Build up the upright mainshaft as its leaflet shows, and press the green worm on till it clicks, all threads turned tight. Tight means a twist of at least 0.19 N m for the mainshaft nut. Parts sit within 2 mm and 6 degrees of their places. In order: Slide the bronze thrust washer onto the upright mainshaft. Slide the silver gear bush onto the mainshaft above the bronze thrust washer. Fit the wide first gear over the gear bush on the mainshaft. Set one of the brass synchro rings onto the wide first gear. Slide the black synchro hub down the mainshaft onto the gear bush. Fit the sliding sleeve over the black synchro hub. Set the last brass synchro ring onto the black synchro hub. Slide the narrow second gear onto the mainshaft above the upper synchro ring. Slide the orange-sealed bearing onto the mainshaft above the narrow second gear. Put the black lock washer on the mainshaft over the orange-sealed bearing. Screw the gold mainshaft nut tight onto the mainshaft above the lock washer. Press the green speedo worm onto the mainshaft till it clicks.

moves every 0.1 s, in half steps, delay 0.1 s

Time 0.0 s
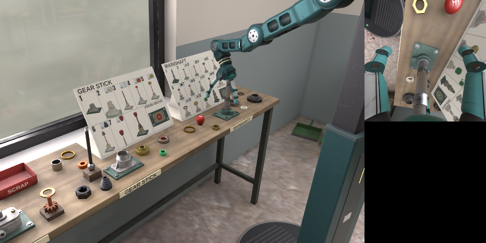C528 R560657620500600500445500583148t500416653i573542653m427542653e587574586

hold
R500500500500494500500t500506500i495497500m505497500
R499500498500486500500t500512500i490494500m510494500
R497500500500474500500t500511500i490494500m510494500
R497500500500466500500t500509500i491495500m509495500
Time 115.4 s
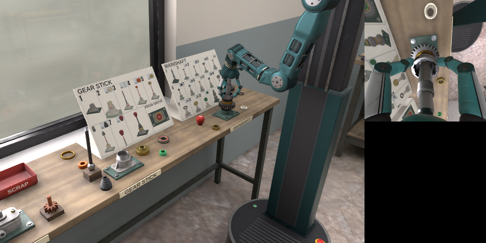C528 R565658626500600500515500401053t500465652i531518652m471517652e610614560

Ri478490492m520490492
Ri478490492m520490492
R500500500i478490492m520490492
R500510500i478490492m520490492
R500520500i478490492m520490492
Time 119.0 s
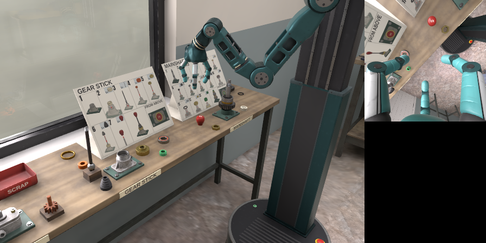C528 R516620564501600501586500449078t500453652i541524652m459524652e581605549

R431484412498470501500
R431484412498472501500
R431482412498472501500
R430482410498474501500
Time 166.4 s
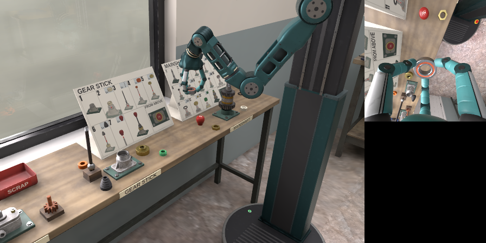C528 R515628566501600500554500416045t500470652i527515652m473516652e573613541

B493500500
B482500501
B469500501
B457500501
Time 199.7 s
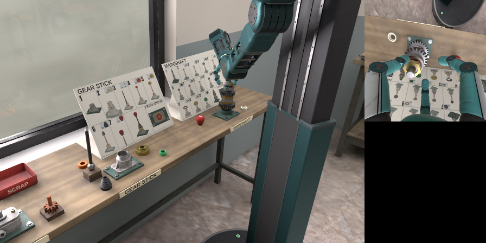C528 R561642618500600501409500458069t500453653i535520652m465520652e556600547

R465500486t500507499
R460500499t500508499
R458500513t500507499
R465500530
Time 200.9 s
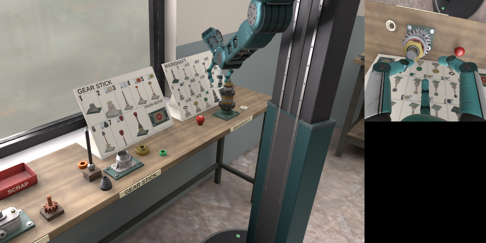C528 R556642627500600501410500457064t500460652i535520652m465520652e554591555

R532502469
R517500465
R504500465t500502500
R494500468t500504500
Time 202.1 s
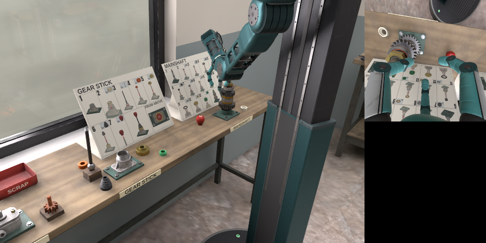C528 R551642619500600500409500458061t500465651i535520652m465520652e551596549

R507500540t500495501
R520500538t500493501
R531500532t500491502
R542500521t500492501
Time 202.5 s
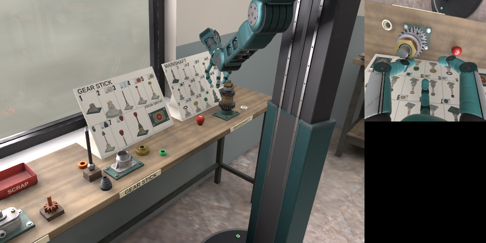C528 R552642627500600500409500458063t500463652i535520652m465520652e552589555

R550500508t500493501
R549500486t500495501
R537498473t500501500
R521500478t500503500
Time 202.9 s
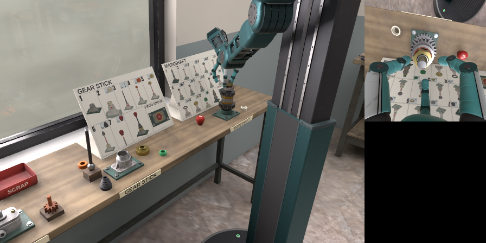C528 R562642627499600500409500458068t500455653i535520652m465520652e557593553

hold
R500500500
hold
R500500497
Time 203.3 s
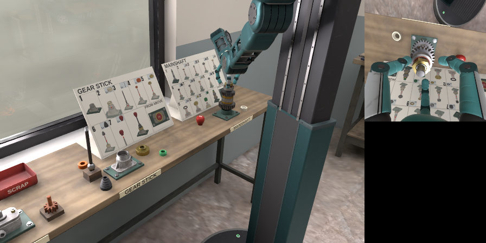C528 R563642625500600500409500458065t500458653i535520652m465520652e557594552

R493500480
R484500465
R481500460
R480500465
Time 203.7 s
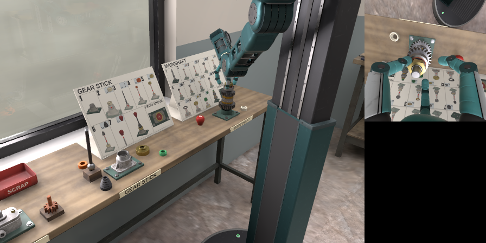C528 R562642620500600501409500458067t500456653i535520652m465520652e556599548

R471500474t500504499
R463500487t500505499
R458500501t500506499
R461500514
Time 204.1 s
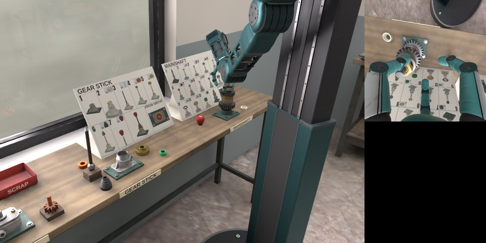C528 R556642615500600500409500459066t500457653i535520652m465520652e554601546

R468500531t500503499
R479500540
R493500542t500498500
R507500540t500495501
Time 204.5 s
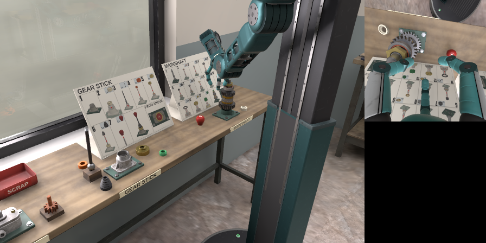C528 R550642620500600500409500458062t500464651i535520652m465520652e551595551

R522500534t500494502
R533500525t500493502
R541500512t500491502
R546502499t500490502
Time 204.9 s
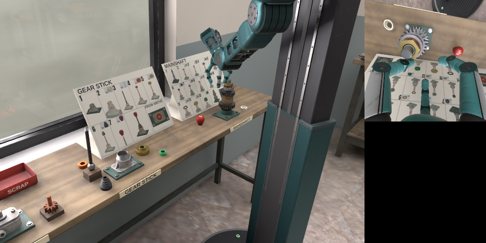C528 R554642627499600501409500458062t500464652i535520652m465520652e553590555

R545502484
R540500476t500496501
R521498482
Rt500503499
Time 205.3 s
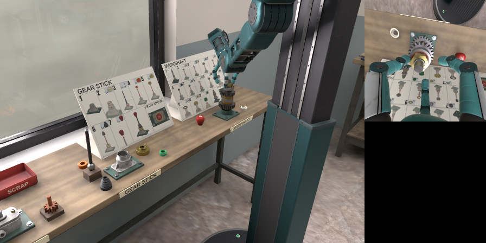C528 R562642624499600500409500458069t500454653i535520652m465520652e557595552

Rt500504499
R501502502t500504499
hold
hold
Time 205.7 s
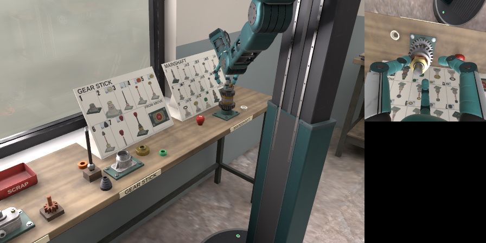C528 R562643624500600500409500458066t500458652i535520652m465520652e557595552

Rt500501500
hold
R499500498
R497500485
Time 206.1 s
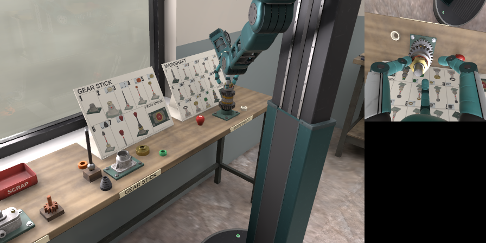C528 R562642624500600500409500458065t500459652i535520652m465520652e557595552

R493500470
R489500461
R483500460
R471500464t500504499
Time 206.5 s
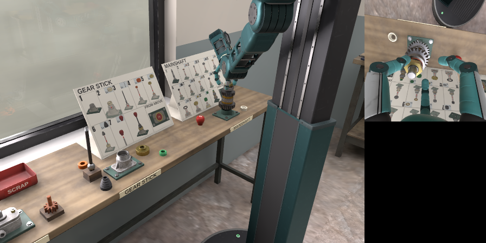C528 R561642618500600501409500458068t500455653i535520652m465520652e556601546

R458500473t500505499
R454502494
R453502514t500500501
R464500531t500499500
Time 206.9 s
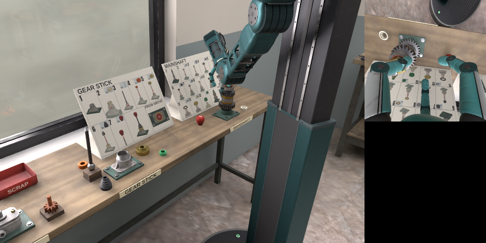C528 R553643615500600501409500458065t500460652i535520652m465520652e552600546

R476498542t500499500
R494498549
R508498549
R525500541
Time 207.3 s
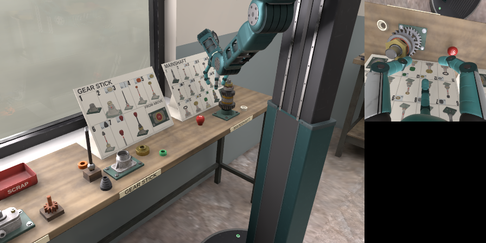C528 R549643624500600500409500458065t500459652i535520652m465520652e550591554

R538500532
R546498516
R550498501
R545500484
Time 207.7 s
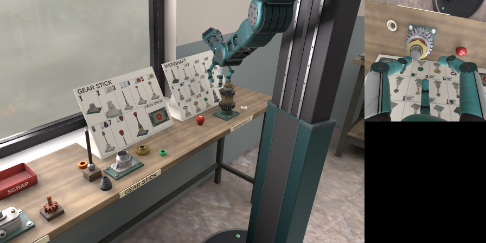C528 R557642629500600500409500458065t500459652i535520652m465520652e554589556

R539500472
R522500476
hold
hold
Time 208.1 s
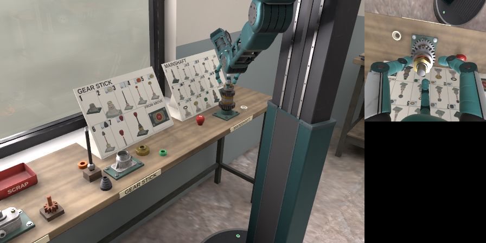C528 R563642625499600501409500458065t500459652i535520652m465520652e557595552

hold
hold
hold
hold
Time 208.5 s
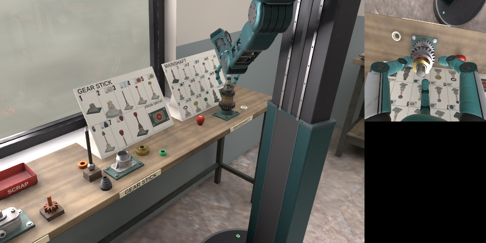C528 R563643625500600500409500458065t500459652i535520652m465520652e557594552

R501500502500482500500t500505500i496497500m505497500
R504500502500462500500t500510500i492495500m509495500
R506502501500440500500t500504499i495497499m506497499
R506502501500426500500t500501500i499500500m501500500
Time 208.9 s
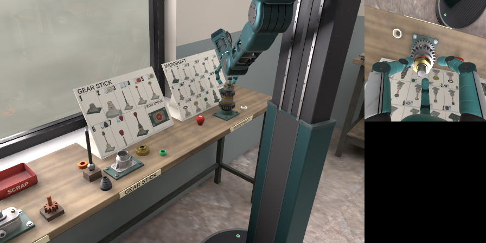C528 R564643625500600500418500442053t500465652i530517652m470517652e559598550

R507502503500418500500t500503500i497498500m502499500
R507500503500416500500t500506499i494496498m507496498
R507500503500424500500t500501500i499500500m501499500
R507502503501438502500t500501500i499500500m501499500
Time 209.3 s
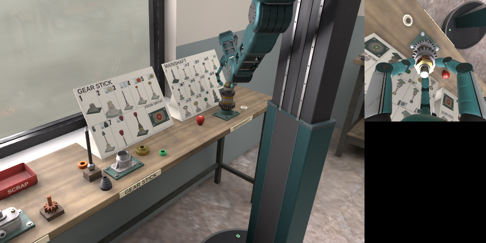C528 R565643625500600500464500407044t500469651i526515651m474515651e563602545

R504502502501464502500t500506499i493496498m507496498
R502502499500486500500t500500501i500500501m500500501
Rt500503499i496498499m504497499
Rt500497501i503502502m497502501
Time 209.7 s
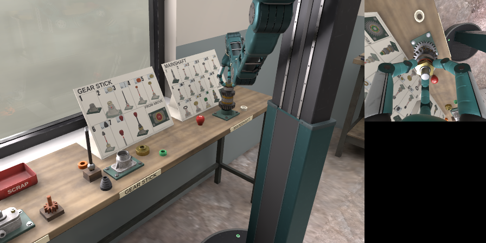C528 R565643626500600500486500401040t500471652i524514651m476514652e565603545

Rt500501501i500500501m501500501
Rt500503501i498499501m498501501
Ri496498500
R500498500t500505500i496498500
Rt500501500i499500500m501500500
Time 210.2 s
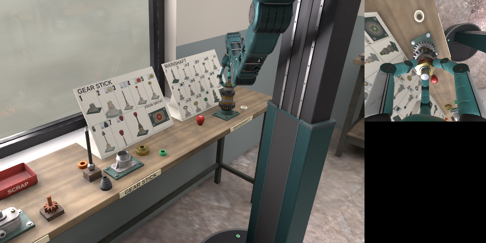C528 R566643626500600500486500401039t500473653i523513653m474515653e565603545

Rt500509497i490494496m511494496
Rt500517492i480489489m521488490
Rt500523489i473485484m526485485
Rt500519491i477487487m522487488
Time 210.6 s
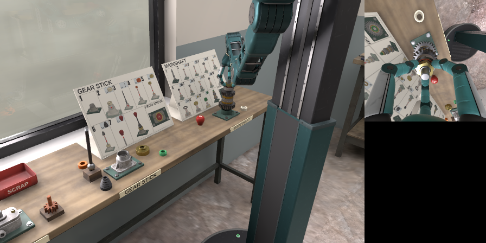C528 R565643626500600500486500401033t500475652i521512651m478513651e565603545

Rt500520490i476486486m524486487
R500498500500504500500
R499498498500522500500
R499498498500544500500
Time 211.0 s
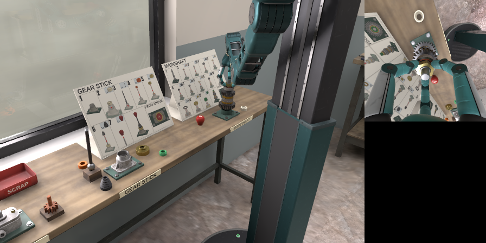C528 R565643626500600500480500402033t500475652i521512651m478513651e565603545

R499498498500566500500
R499498498500582500500
R499498498502588499500
R499498498502590499500
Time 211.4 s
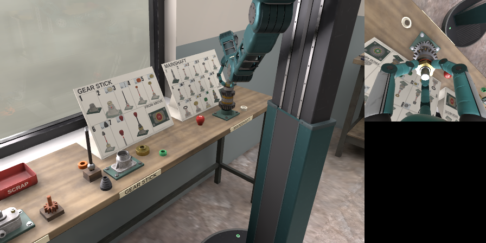C528 R566643626499600500433500425034t500474652i521512651m477513652e561599548

R498498501500592500500
R501500504499470498500i479487487m526485485
R501500502499432498500
hold
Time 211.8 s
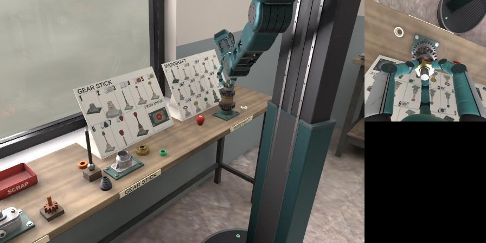C528 R565643625499600499429499429031t500476651i519511651m478513651e560599549

hold
hold
R501500502500512500500
R501500502500522500500
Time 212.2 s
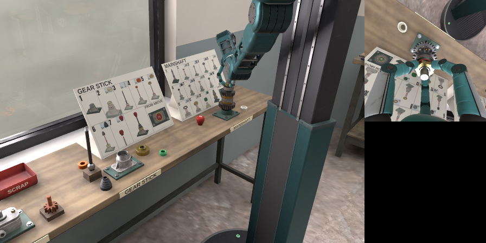C528 R566643625500600500429500430031t500476651i519511651m478513651e560599549

R501500502500524500500
R500500500500520500500i478486488m523486487
hold
hold
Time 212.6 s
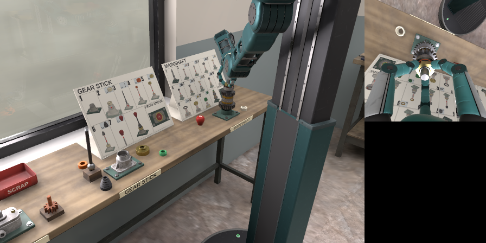C528 R566643626499600500420500440030t500477651i519511651m479512651e560597550

Ri478486487m523486487
hold
Rt500514494i483489491m518489491
Rt500505499i494496498m506496498
Rt500499500i501500500m499500500
R502500499t500499500
Rt500498500i501501500m499501500
Ri502501500m499501500
R500500500t500498500
Rt500499499m499501499
hold
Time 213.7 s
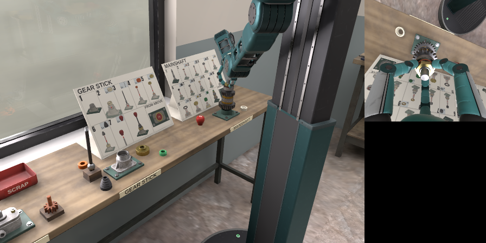C528 R566643626499600500420500440038t500473651i523513651m476514651e560597550

hold
Rt500498501i502501500m499500501
R500500500500494500500i503502500m499501501
R500500500500486500500t500497501i503502501
R500500500500478500500t500498501
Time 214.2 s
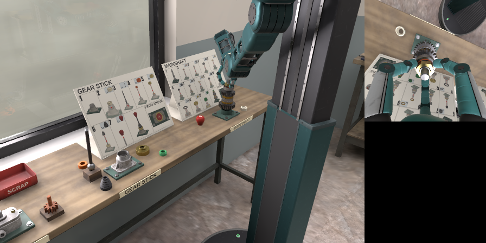C528 R566643626500600500423500436042t500471652i525514652m474515652e560598550

R501498502500470500500
R500498500500466500500
R500500500500466500500m499501501
R500500500500472500500i501500500
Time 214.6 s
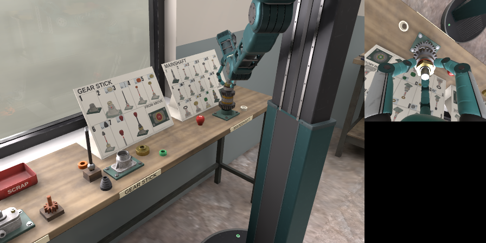C528 R566643626500600500439500421044t500469652i526515652m474515652e561600548

R501500502501476502500
R500500500501486502500
hold
hold
